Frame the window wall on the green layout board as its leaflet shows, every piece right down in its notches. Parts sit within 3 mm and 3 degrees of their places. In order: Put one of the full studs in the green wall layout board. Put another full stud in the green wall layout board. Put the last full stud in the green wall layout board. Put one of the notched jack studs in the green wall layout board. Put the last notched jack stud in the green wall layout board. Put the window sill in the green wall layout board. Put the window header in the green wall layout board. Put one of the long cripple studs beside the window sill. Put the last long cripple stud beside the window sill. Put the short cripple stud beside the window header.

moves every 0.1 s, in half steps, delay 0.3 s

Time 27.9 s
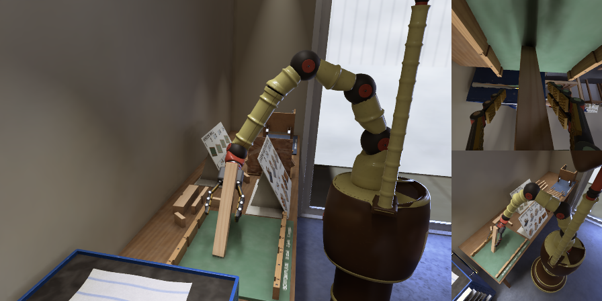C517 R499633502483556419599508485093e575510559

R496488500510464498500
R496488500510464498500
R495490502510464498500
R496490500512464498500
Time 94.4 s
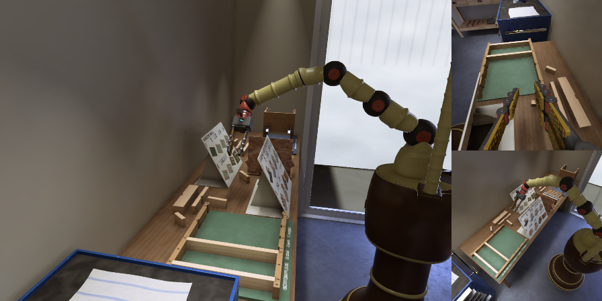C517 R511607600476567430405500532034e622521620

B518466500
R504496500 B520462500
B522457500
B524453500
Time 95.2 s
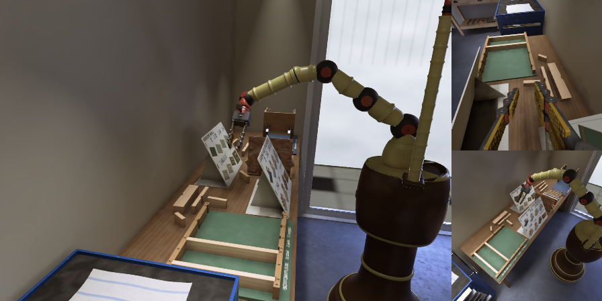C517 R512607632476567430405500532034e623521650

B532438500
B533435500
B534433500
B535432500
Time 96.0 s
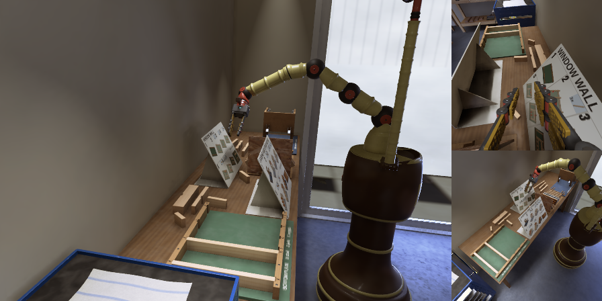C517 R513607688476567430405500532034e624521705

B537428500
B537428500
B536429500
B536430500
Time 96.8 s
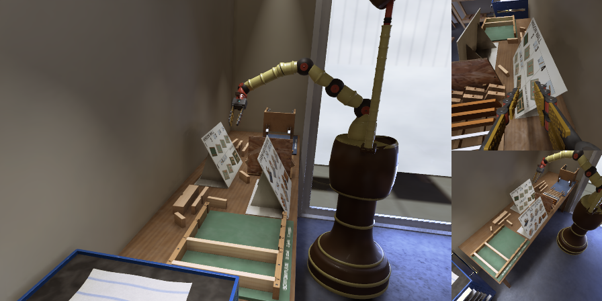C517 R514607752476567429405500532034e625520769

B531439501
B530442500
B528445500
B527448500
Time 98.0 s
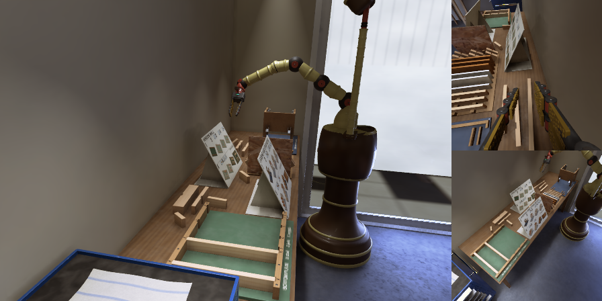C517 R515607825477567429405500531034e625520844

B507485500
B505490500
B503495500
hold
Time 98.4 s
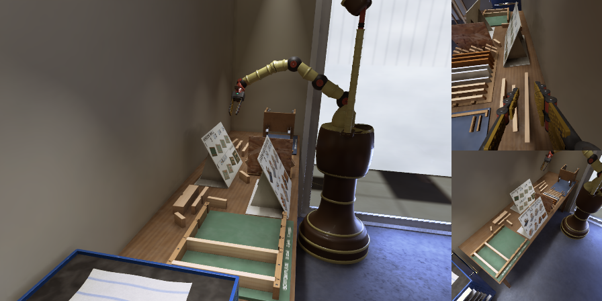C517 R515607835477567429405500531034e625520856

hold
hold
hold
R506502502
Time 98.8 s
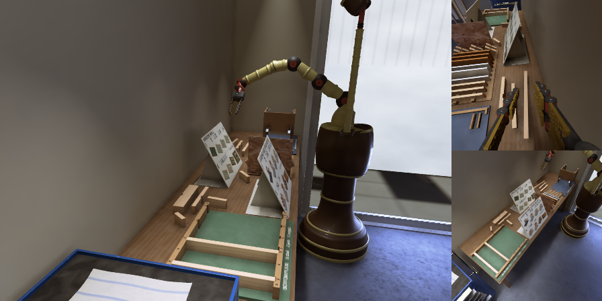C517 R514607837477567429405500531034e625520859

R507530505
R510566506
R510596508
R510606506
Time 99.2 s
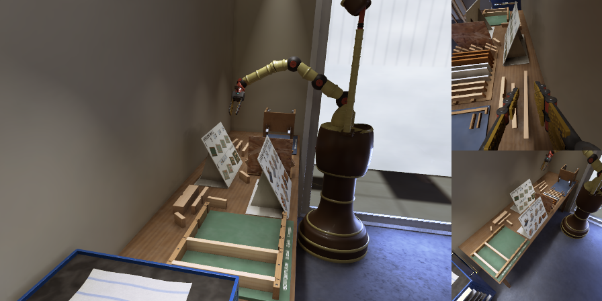C517 R515607838477567429405500531034e625520859

R508604506
R509594504
R506570502
R504548502
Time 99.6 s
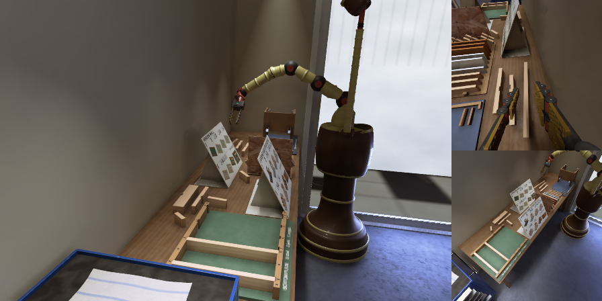C517 R516630839477567429405500531034e620531862

R504520502
hold
R504494502
hold
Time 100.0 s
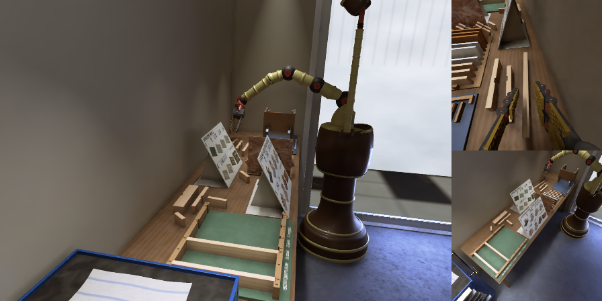C517 R516642839477567429405500531034e618537863

hold
hold
hold
hold
hold
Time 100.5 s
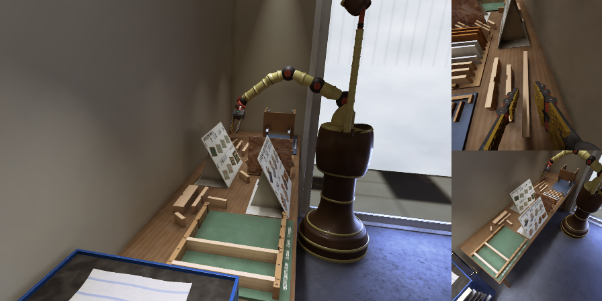C517 R516642839477567430405500532034e618537863

R496504474
R487512447499502502500
R482522423
R480526422
R485534433500502500500
R487540447
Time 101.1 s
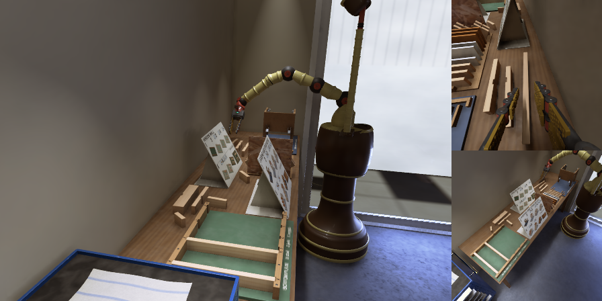C517 R514644833476567430405500532034e616538858

R494546467
R500548485499502502500
R503546497
R504540500
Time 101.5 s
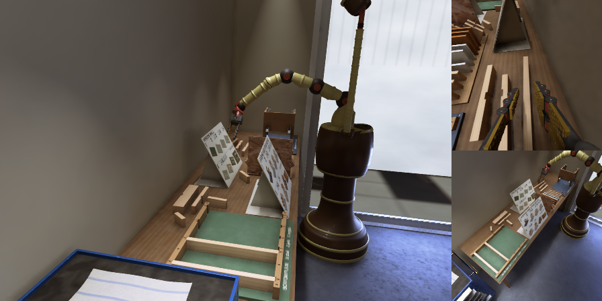C517 R511651821476567430406500533034e613543853

R503530499
R503520499
R502506501
hold
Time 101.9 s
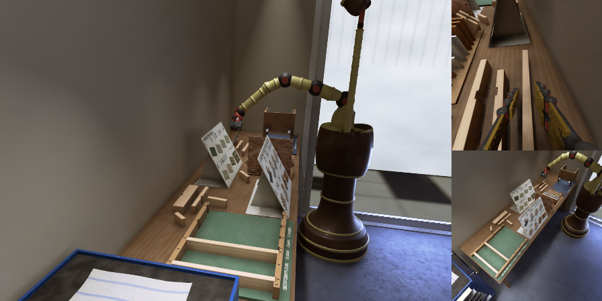C517 R511661819475567430406500534034e611549852

hold
R504496502500500500474
hold
hold
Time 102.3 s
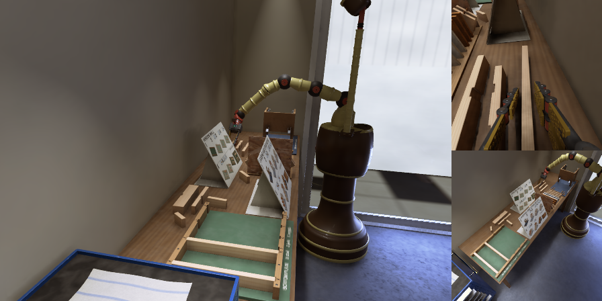C517 R511664818475567430406500534034e610552852

R503494499
hold
hold
hold
hold
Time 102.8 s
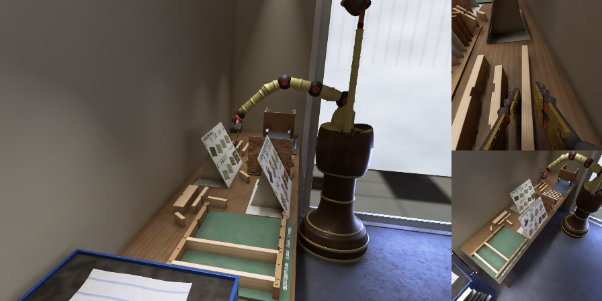C517 R510664818475567430406500534029e610552852

hold
hold
hold
hold
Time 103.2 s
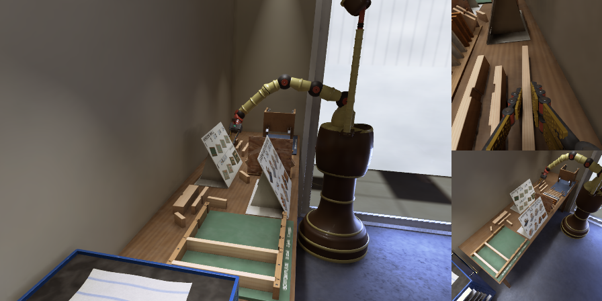C517 R510664818475567430406500534018e610552852

R504472502
R504444502
R502416501499504502500
R505406498500508500500
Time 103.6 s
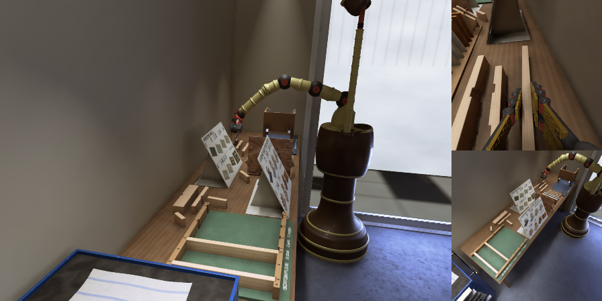C517 R511664818475567430406500534018e610552852

R508398492500520500500
R508390486500530500500
R516390476500536500500
R520392467501538498500
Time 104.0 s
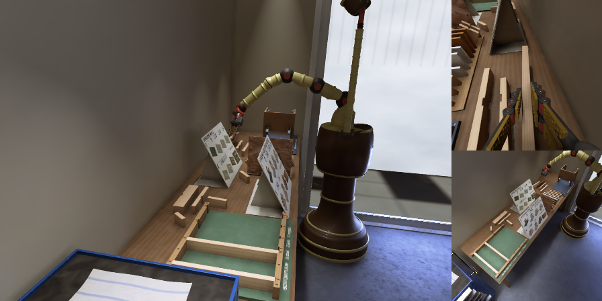C517 R511648818471566431408500538018e613541851

R526398459501538498500
R529402451501538498500
R534408445500538500500
R536412439502538501500
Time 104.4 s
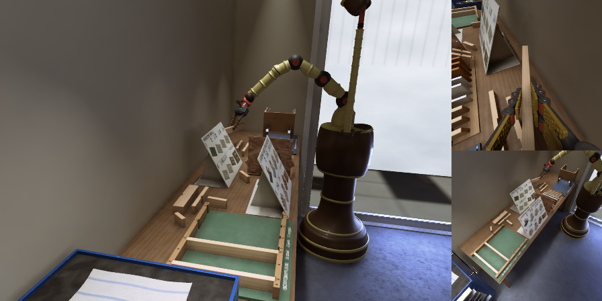C517 R514625812452567443423500564018e629511842

R542420435503538499500
R544422432501538498500
R544426427500538500500
R544432425500538500500
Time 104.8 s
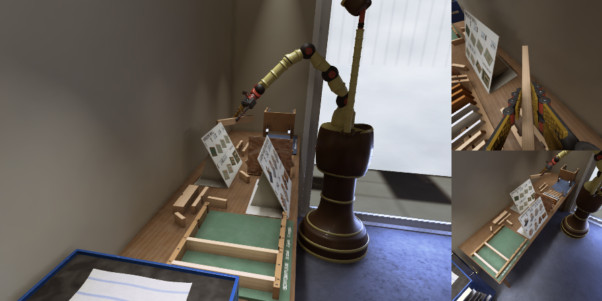C517 R520610802440567456441499580018e641498834

R548438422500538500500
R548440421499538502500
R551448419499538502500
R552452418499538502500
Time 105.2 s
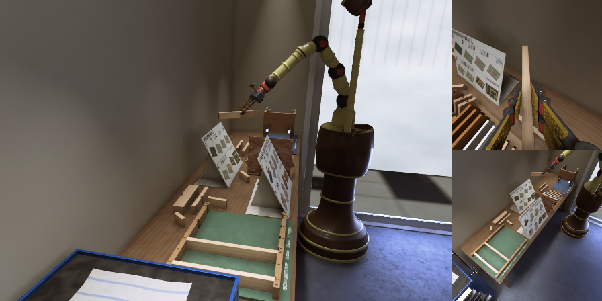C517 R531594785430568477468500595018e661484819

R553462416500538500500
R552464413500538500500
R550478417500536500500
R545488423500532500500
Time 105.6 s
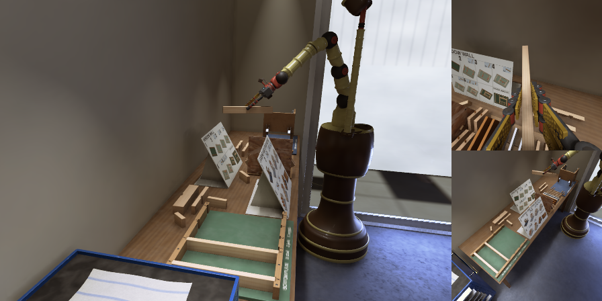C517 R540586771426567494492500600018e670480812

R533504447498524499500
R519512469498516499500
R508510490
R505502498500502500500
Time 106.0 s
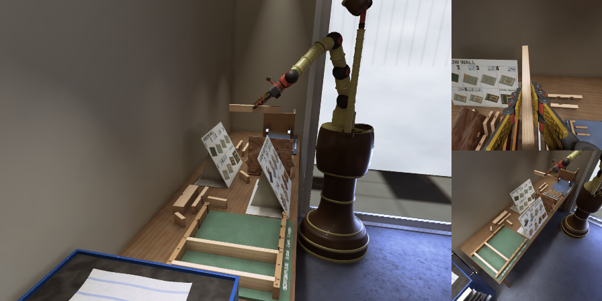C517 R550583755427568513517500599018e673481801

R504496502
hold
hold
hold
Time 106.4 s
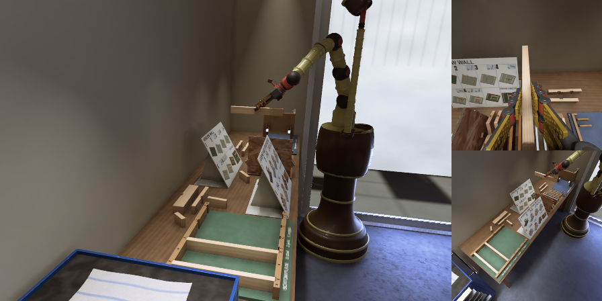C517 R551585752429568516522500598018e672483797

B499502500
B498505500
B497508500
B497510500
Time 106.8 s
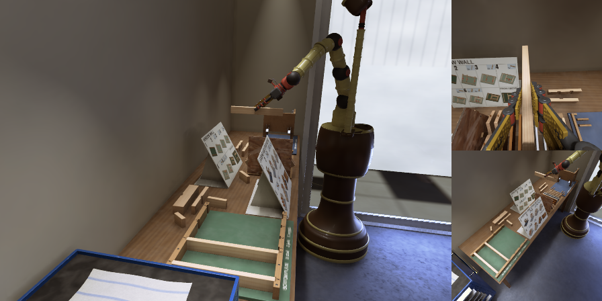C517 R551585752429568516522500598018e672483797

B496513500
B495516500
B493518500
B492520500
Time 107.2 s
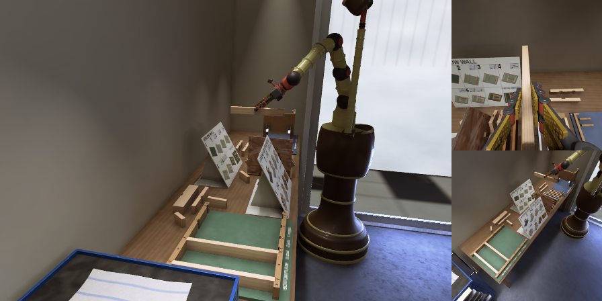C517 R551585748429568516522500598018e672483794

B492523500
B491526500
B490528500
B489530500
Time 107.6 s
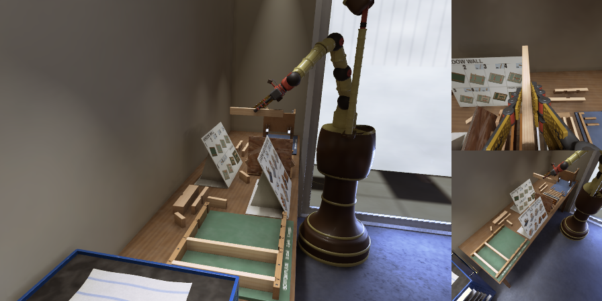C517 R550585741429568516522500598018e671483786

B489532500
B488534500
B488536500
B487538500
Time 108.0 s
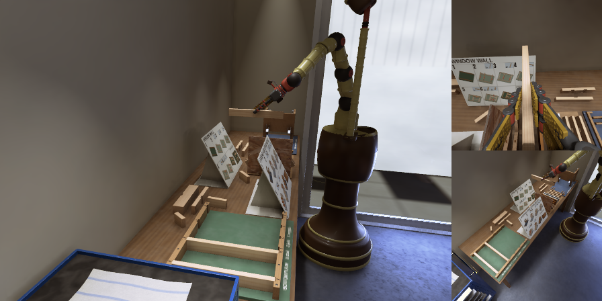C517 R547585727429568516522500598018e668483771

B486540500
B485542500
B485543500
B484544500
